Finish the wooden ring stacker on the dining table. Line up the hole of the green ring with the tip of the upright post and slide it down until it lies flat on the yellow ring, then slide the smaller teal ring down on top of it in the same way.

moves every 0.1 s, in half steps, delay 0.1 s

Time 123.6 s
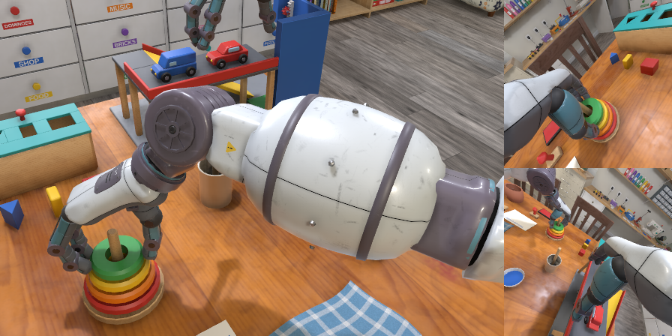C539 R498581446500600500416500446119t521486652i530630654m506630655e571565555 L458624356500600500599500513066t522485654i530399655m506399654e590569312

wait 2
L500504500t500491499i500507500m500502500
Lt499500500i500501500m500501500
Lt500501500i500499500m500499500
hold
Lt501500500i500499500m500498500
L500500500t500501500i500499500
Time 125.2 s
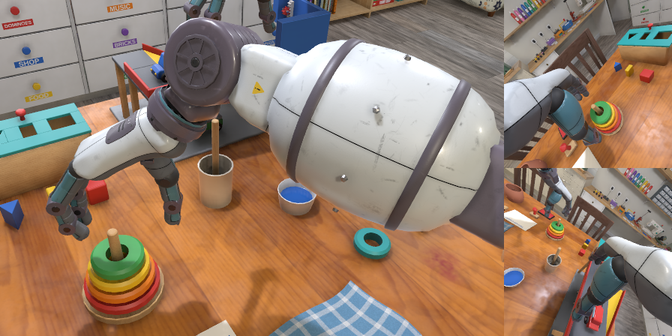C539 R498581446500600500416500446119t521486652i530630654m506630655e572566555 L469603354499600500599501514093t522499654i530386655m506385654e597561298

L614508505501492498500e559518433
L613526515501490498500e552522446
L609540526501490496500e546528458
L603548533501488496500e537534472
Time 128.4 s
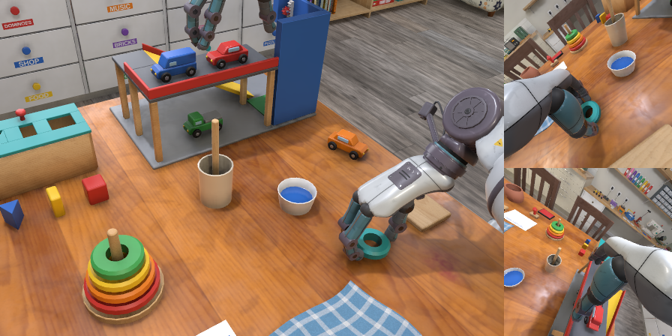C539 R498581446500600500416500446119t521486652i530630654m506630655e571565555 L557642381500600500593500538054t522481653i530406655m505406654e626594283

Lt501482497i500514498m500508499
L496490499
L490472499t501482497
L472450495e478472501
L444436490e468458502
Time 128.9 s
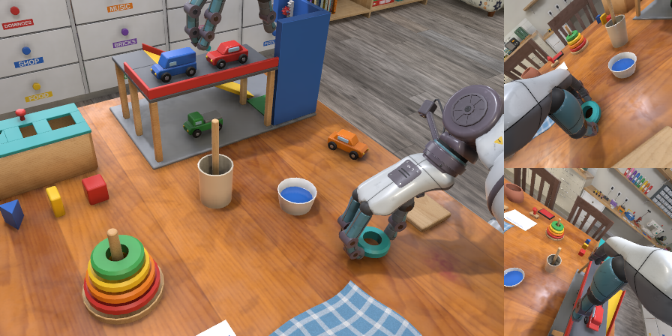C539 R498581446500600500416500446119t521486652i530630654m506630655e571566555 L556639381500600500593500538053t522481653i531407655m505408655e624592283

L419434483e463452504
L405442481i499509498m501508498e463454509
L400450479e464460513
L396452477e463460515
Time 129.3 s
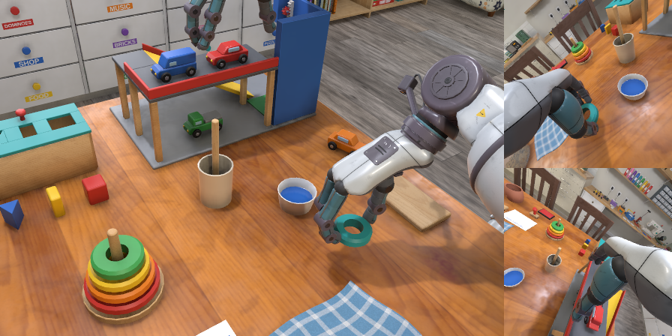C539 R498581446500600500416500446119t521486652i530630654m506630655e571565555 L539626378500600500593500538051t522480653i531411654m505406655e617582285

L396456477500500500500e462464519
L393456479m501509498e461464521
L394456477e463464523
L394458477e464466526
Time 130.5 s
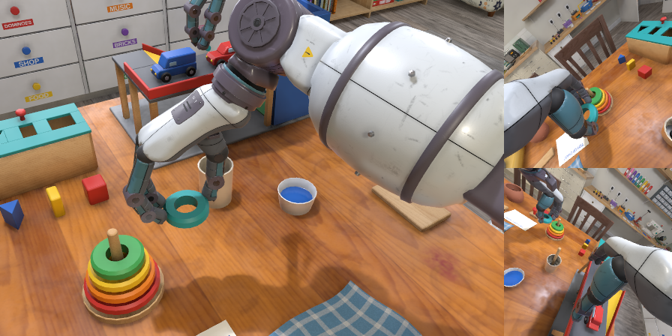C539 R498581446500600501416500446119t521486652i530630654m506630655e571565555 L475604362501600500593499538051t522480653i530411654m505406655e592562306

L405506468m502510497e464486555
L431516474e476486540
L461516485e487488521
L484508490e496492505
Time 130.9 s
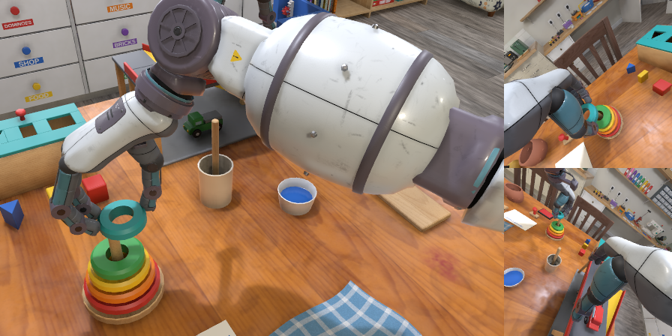C539 R498581446500600500416500446119t521486652i530630654m506630655e571565555 L458605357501600500592499538051t522480653i531411654m506406655e586558315

L496504499
hold
hold
hold
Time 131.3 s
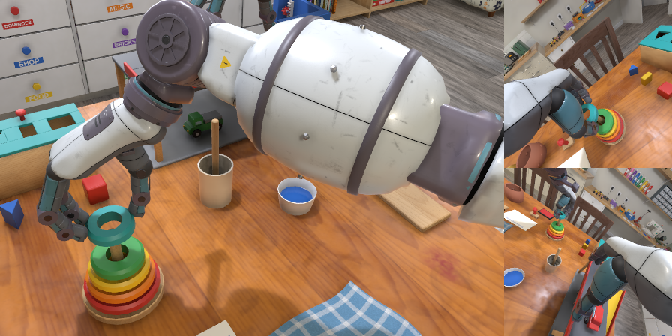C539 R498581446500600500416500446119t521486652i530630654m506630655e571566555 L457605356500600500592500538051t522480653i531411654m506406655e586558315

hold
L497508509e496490505
L492516516e492482512
L492528516e494490511
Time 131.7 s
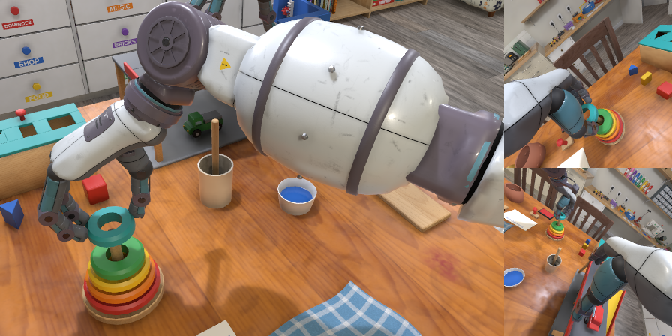C539 R498581446500600500416500446119t521486652i530630654m506630655e571565555 L457607358500600500592500538051t522480653i531411654m506406655e586557316

L496538505e498508506
L501552498e504524501
L501552498
L500544500
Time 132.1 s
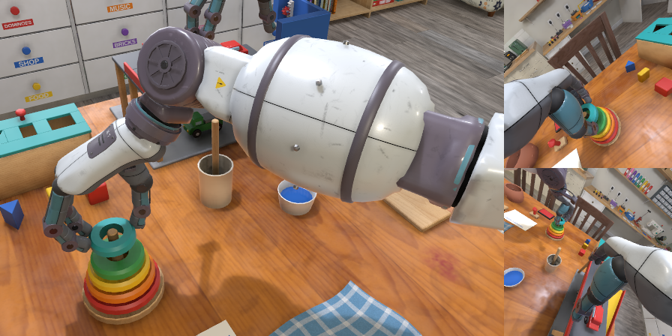C539 R498581446500600500416500446119t521486652i530630654m506630655e571566555 L456616358500600500592500538051t522480653i531411654m506406655e586560317

L501532503
L500516500
hold
hold
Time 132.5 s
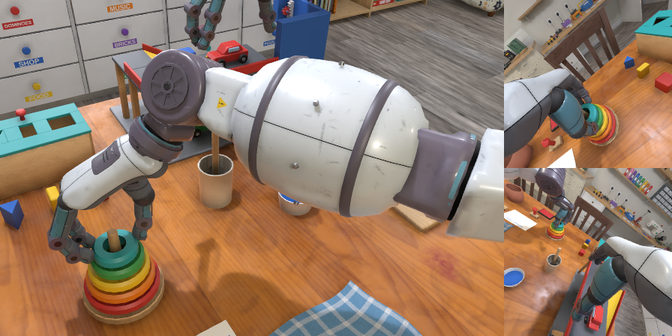C539 R498581446500600500416500446119t521486652i530630654m506630655e571565555 L456620358499600500592501538051t522480653i531411654m506406654e586562317

hold
Lt500487498i499504499m500507498
L500508500t500495500i500501500m500503500
Lt500501500i500499500m500499500
hold
Li500499500m500499500
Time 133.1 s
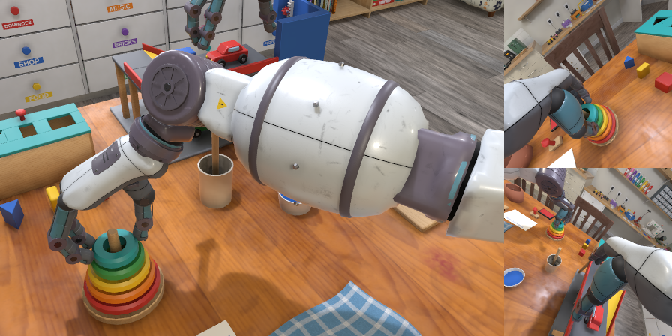C539 R498581446500600500416500446119t521486652i530630654m506630655e571566555 L456620359500600500592501538053t522482653i531411654m506405655e586562318

L501498498t500501500i500499500
L500484500t500503500i500497500m500497500
L502466501t500506500i500491501m500493500
L506442500t500508500i500487501m500491500
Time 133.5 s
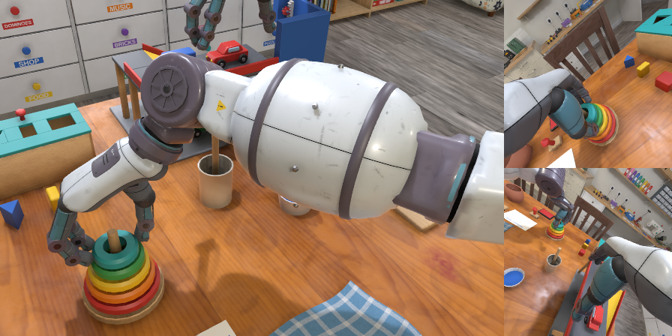C539 R498581446500600500416500446119t521486652i530630654m506630655e571565555 L456619358500600500592500538058t522484653i531408654m506403655e586561317

L514424496t499509500i499486500m500490500e503458478
L538422494t499510500i499487500m500490500e517458455
L561432493t500510500i500488500m500490500e529468438
L575444490t500511500i500489500m500489500e536480432
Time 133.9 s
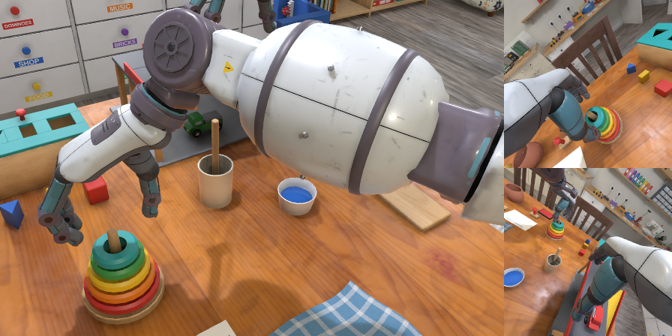C539 R498581446500600500416500446119t521486652i530630654m506630655e571566555 L461605358499600499592501538085t521495653i530390655m506390655e589554309

L572446488t500509500i500491500m500491500e536478438
L556458491t500504500
L539470496
L519486500
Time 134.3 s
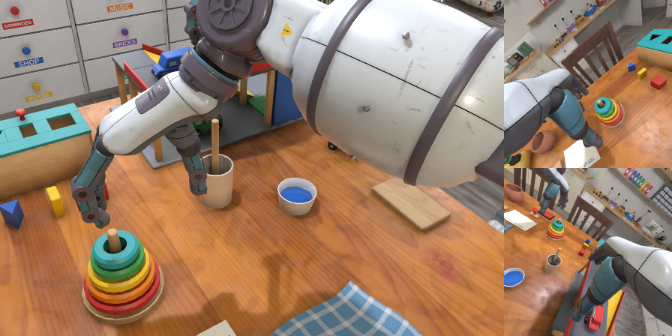C539 R498581446500600500416500446119t521486652i530630654m506630655e571565555 L474595356499600500592501538105t521505653i530379655m506380655e595551299

hold
L500502500
hold
hold
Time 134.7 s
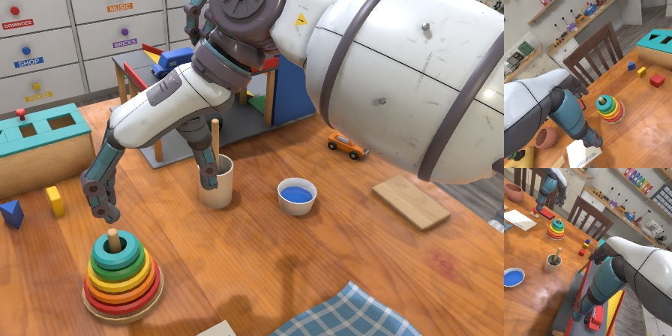C539 R498581446500600500416500446119t521486652i530630654m506630655e571565555 L476594356500600500592500538105t521505653i530379655m506379655e595551298

hold
hold
hold
hold
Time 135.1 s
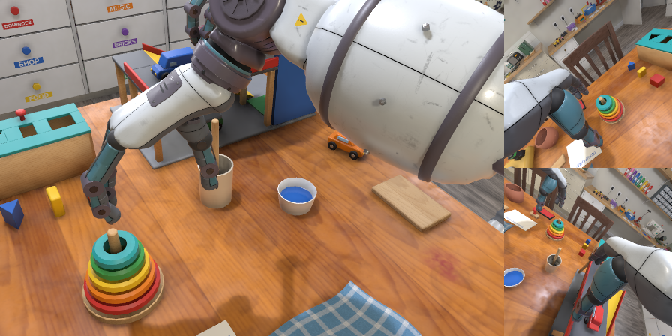C539 R498581446500600500416500446119t521486652i530630654m506630655e571565555 L476594356500600500592500538105t521505653i530379655m506379655e595550299

hold
hold
hold
hold
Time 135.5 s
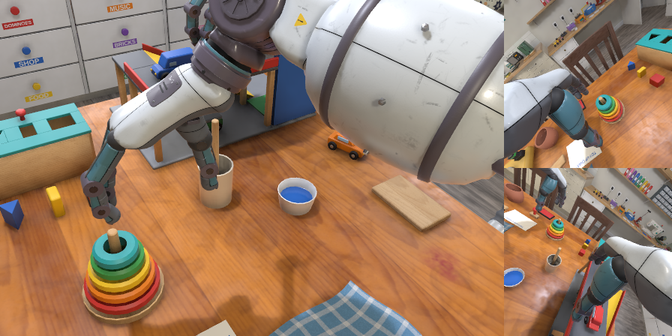C539 R498581446500600500416500446119t521486652i530630654m506630655e571565555 L476594356500600500592500538105t521505653i530379655m506379655e595550299

done
